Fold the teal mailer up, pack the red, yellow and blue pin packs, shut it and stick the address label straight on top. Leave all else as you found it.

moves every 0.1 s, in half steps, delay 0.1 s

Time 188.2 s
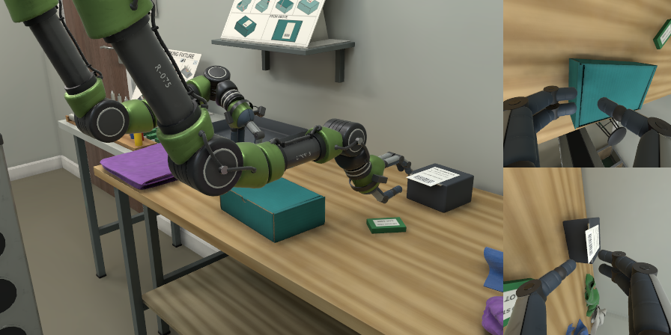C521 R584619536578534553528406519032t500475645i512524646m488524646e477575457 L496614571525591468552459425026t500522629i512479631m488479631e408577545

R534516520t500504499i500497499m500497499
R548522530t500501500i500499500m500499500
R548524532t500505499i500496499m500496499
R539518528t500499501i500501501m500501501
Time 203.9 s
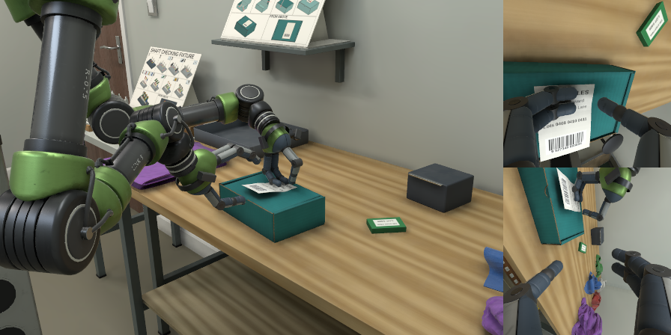C521 R492599496576538553531407522072t500455645i512544647m488544647e436570387 L517623543524592470552462424027t500522629i512479631m488479631e416576538

Lm500498502
R500502502
Li500494503m500498503
hold
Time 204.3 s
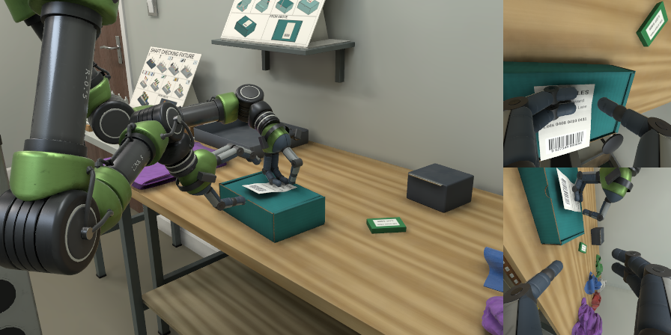C521 R492600496576538553531407522072t500455645i512544647m488544647e436570387 L517623543524592470552462424026t500522629i512479631m488479631e416576538

hold
L495500497m500498502
L493484495i500494502
L484478489
L472478481i500498500m500500499
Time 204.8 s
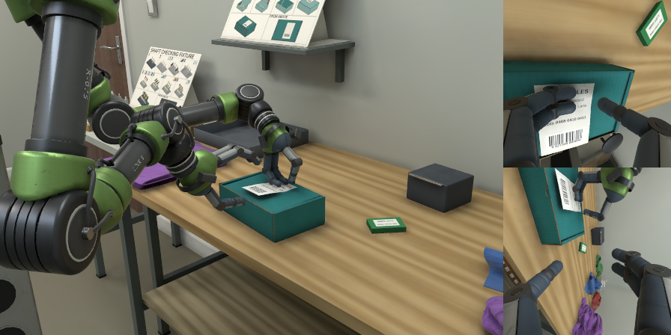C521 R493600496576538553531407522072t500455645i512544647m488544647e436570387 L517621542523592469552461424029t500522629i512475633m488477633e415576538

L461484472i500503498m500501498
L458490469i500504498
L468506477i500504498
R500500500 L483520487m500501499
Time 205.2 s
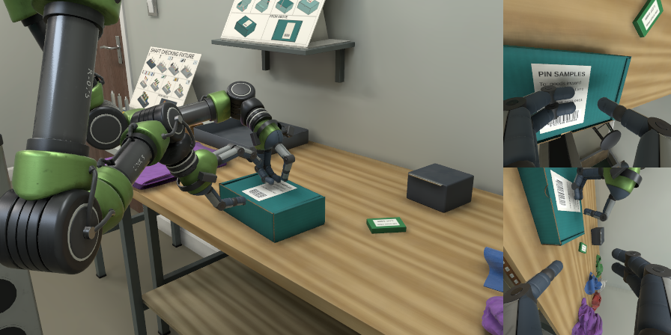C521 R493600496576538553531407522072t500455645i512544647m488544647e436570387 L511619538524591468552460424028t500522629i512477631m488478631e408579535

L495530495
L498532498
L498524500
hold
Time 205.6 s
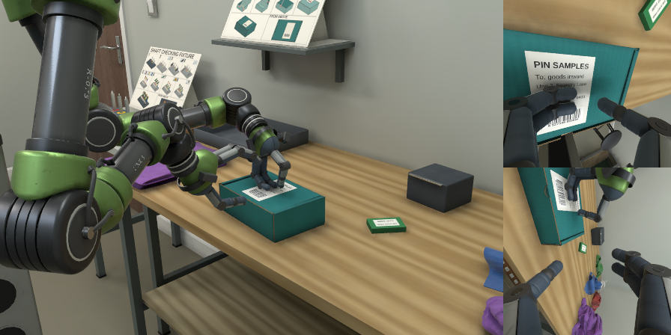C521 R493600496576538553531407522072t500455645i512544647m488544647e435570387 L510623537524591468552459425026t500522629i512479630m488479630e408579534

Lm500498501
L498512498i500497502
L498494498m500497502
L495478497496500499500i500497503
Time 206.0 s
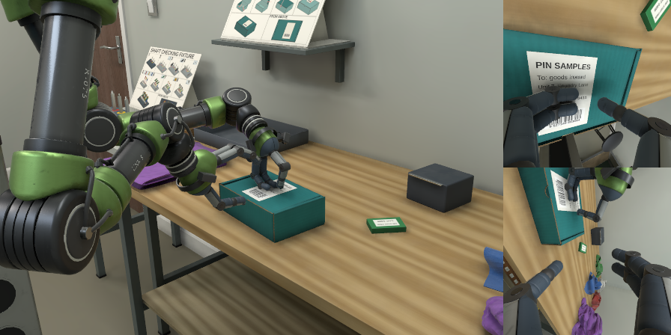C521 R493600496576538553531407522072t500455645i512544647m488544647e435570387 L510623537524592469552461424025t500522629i512481629m488481629e408579534

L484474489i500497503m500497502
L470476479i500499500m500499500
L458486471i500501499m500500499
L456494469m500501499
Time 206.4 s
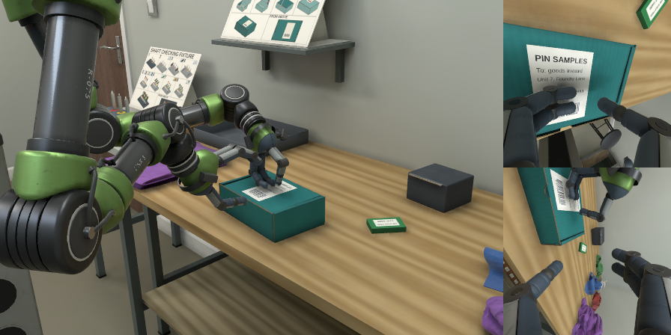C521 R493600496576538553531408522072t500455645i512544647m488544647e435570387 L508620536524591468552460425028t500522629i512478632m488478631e405580533

L468508479
L484522489
L495530497
L498532500
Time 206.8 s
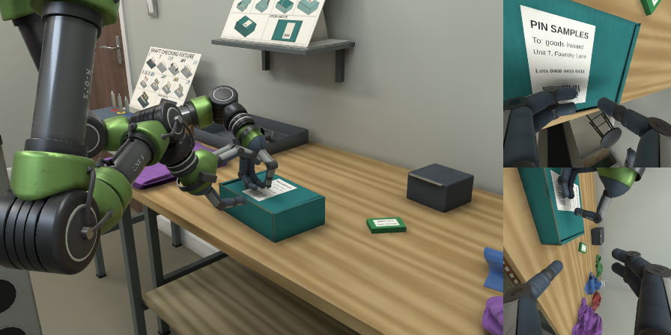C521 R493600496576538553531407522072t500455645i512544647m488544647e435570387 L502621531525591467552459425027t500522629i512479631m488479631e399581530

L498524500
hold
Li500498501
Li500497502m500498502
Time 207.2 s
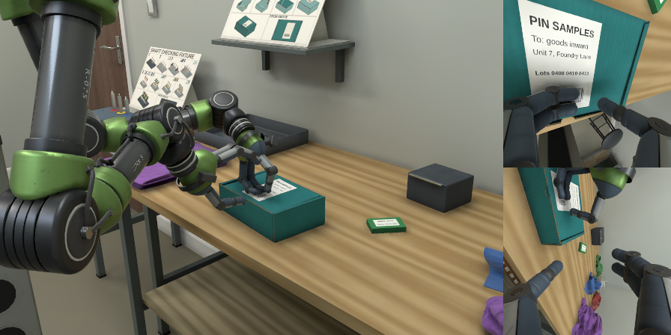C521 R492600496576538553531407522072t500455645i512544647m488544647e435570387 L502623532525592469552460424024t500522629i512481629m488481629e400581530

Li500496502m500497502
hold
Li500495502m500496502
Li500495503
Li500494503
L498514498m500496503
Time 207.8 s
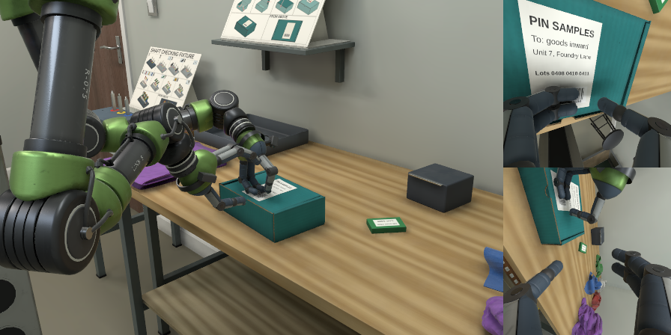C521 R493600496576538553531407522072t500455645i512544647m488544647e435570387 L502623532524592469552461424025t500522629i512481630m488480630e400581530

L498492498i500494503m500496503
L498456498m500496503
L484434515493500497500t500505501i500489503m500491502
L461432542493500495500t500505500i500495499m500495499
L439450566491500494500t500508500i500495498m500494498
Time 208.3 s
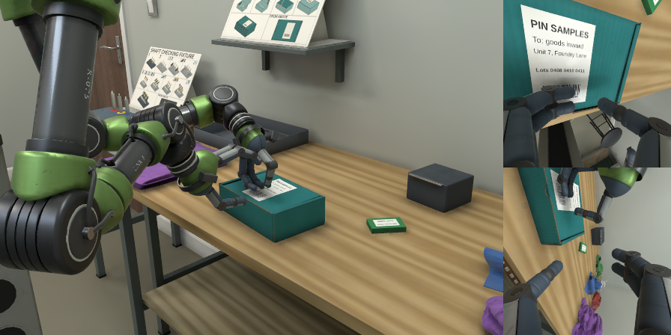C521 R493600496576538553531408522072t500455645i512544647m488544647e435570387 L501616533525591467552459425034t500525630i512473633m488474633e398581531

L427462578491500494500
L423468583491500494500t500507502i500495501m500495501
L423470583491500494500t500506504i500495504m500494504
L425470582491502494500t500507507i500493507m500493507
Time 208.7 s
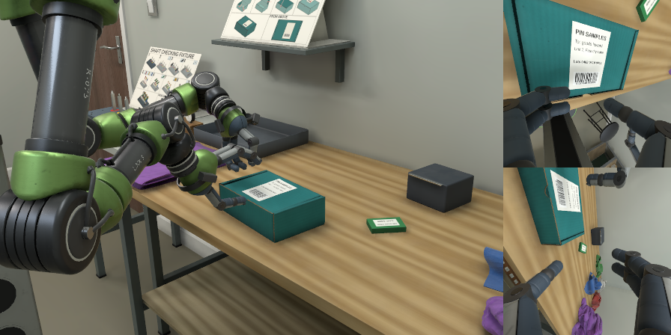C521 R493600496576538553531407522072t500455645i512544647m488544647e435570387 L489609546529588462550453428047t500532631i512468632m488469632e394582532

L425468582491502494500t500506508i500495507m500495507
L423468583491502495500t500507509i500493509m500493509
L423468583491500495500t500505509i500494509m500494509
L437474568493500495500t500505507i500495507m500494507
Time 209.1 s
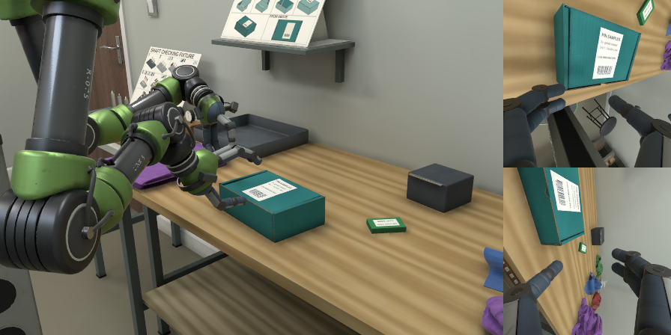C521 R493600496576538553531407522072t500455645i512544647m488544647e435570387 L478605558532585458548447430062t500540639i512461640m488461640e392582534

L461486542
Lt500502501
hold
hold
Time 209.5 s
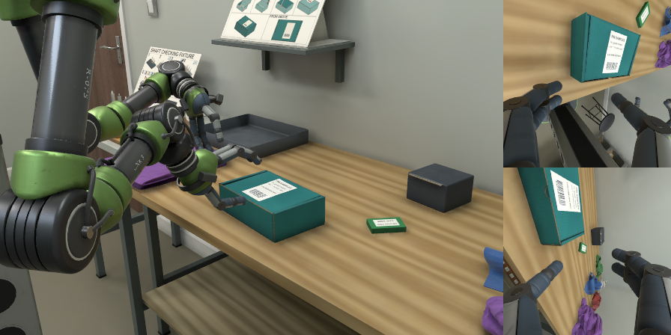C521 R493600496576538553531407522072t500455645i512544647m488544647e435570387 L470602567534583455547444432073t500545646i512456647m488455647e392582536

L500498498
hold
hold
hold
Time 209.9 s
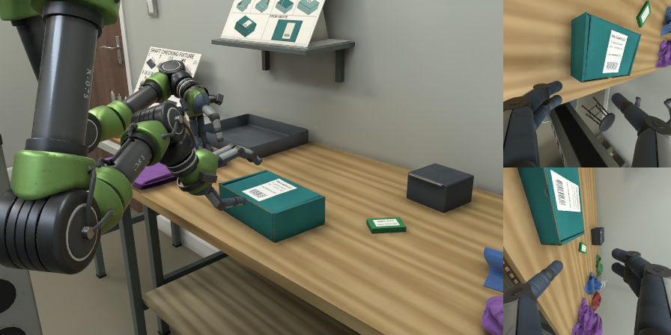C521 R493600496576538553531407522072t500455645i512544647m488544647e435570387 L470601567533583455547444432073t500545645i512456647m488455647e392582537

hold
hold
hold
hold
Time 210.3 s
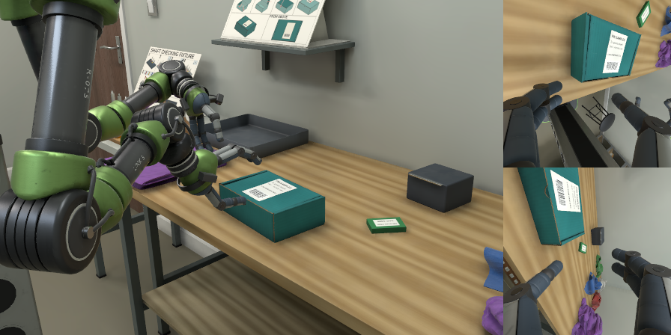C521 R493600496576538553531407522072t500455645i512544647m488544647e435570387 L470601567533583455547444432073t500545645i512456647m488455647e392582537

hold
hold
hold
hold
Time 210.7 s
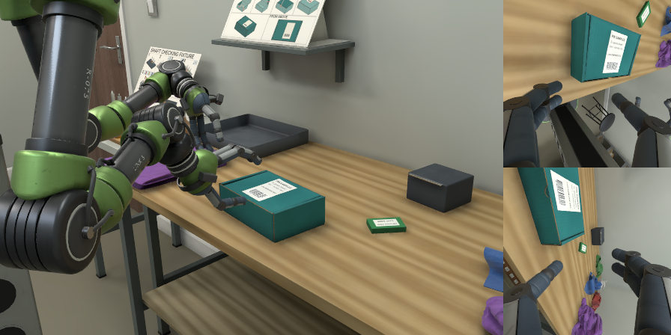C521 R493600496576538553531407522072t500455645i512544647m488544647e435570387 L470601567533583455547444432073t500545645i512456647m488455647e392582537

done
